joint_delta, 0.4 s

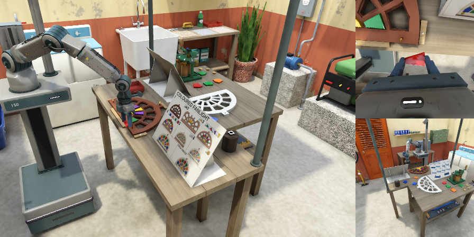R joints -31 60 22 76 -26 49 -39, 506 432 99, 1 0 -100, 99 17 1, 53. Torso joints 615. Base. Camera 1666 70 870, -73 43 -53, 49 87 3

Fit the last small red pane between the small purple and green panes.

R500501500498500501499489 B477500499
